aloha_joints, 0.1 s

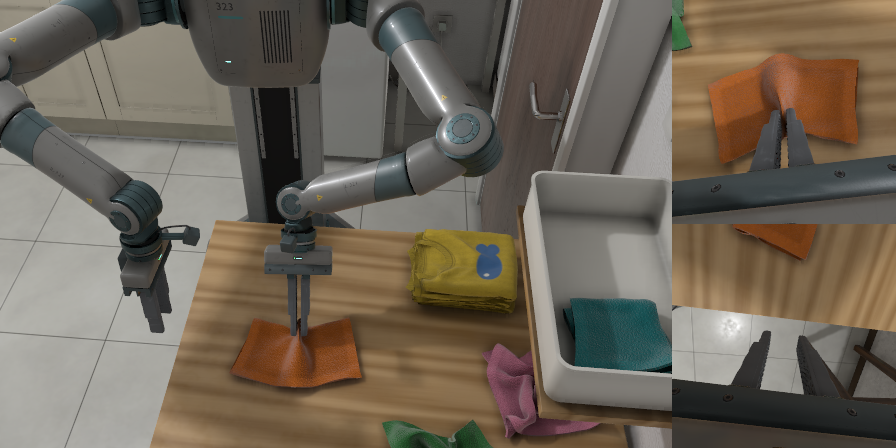R joints 102 28 -119 97 90 -63 -18, 658 -152 132, 13 0 -99, 99 -7 13, 37. L joints 83 27 -116 116 34 -73 107, 620 99 40, 57 -1 -82, -1 -100 0, 8. Torso joints 724. Base. Camera 1388 198 1184, -68 -2 -74, -2 100 -1
[1.453, 0.469, -2.032, 2.022, 0.590, -1.279, 1.864, 0.07, 1.775, 0.492, -2.071, 1.695, 1.570, -1.102, -0.313, 0.29, 0.724, 0.000, 0.000, 0.000]

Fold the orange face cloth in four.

[1.528, 0.475, -2.012, 2.014, 0.751, -1.241, 1.796, 0.04, 1.773, 0.492, -2.072, 1.694, 1.569, -1.101, -0.312, 0.29, 0.725, 0.000, 0.000, 0.000]
